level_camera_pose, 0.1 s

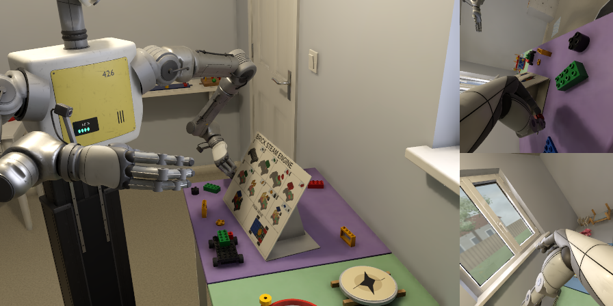R -115 324 721, 85 25 47, 52 -17 -84, 104, tips 9 -10 133, 25 112 135, 7 113 135, -11 113 131. L -13 827 1660, 60 79 -15, 8 13 99, 4, tips 16 -34 135, 17 -62 136, 7 -48 70, -11 -45 62. Base. Camera 879, -1 40 92, 100 4 0
R471581430585525547552483416104t500500500i500500500m500500500r500500500 L497707665560579485508513599004t500500500i500500500m500500500r500500500 B500500500

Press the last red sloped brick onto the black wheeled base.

L497706665553584489494517598000t500494499i501505499m500500502r500500502
